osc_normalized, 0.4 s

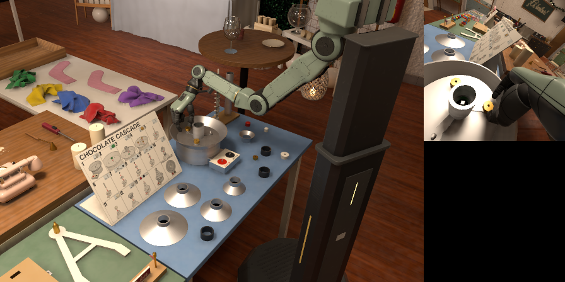R 547 361 124, -17 -2 -99, -10 99 -1, 20, tips 15 28 149, 20 81 150, 8 53 90, -13 48 79. Base. Camera -893 995 1113, 73 -40 -56, -46 -89 3

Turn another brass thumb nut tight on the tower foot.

[-0.137, -0.070, -0.004, 0.000, 0.000, 0.000, 0.75, 0.022, 0.024, -0.003, 0.000, 0.000, 0.000, 0.000, 0.000, 0.000, 0.000, 0.000, 0.000, 0.000, 0.000, 0.000]
